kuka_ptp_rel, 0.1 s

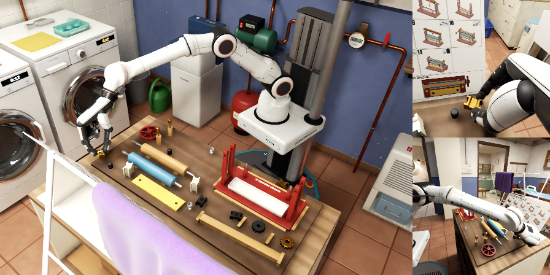R joints 23 45 62 28 49 -33, 860 -170 65, 14 46 -88, 96 -29 0, 7, tips 21 46 175, 22 85 177, 9 63 91, -14 59 81, -31 59 73. Torso joints 385. Base. Camera 1182 786 909, -51 -57 -64, -76 65 2

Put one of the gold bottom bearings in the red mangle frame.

PTP_REL {A1 -1.43, A2 -4.97, A3 5.57, A4 -1.11, A5 -3.61, A6 4.92}
GRIP(0.0)
SET_ring({ring_x 0.4, ring_y 1.5, ring_z 0.1})
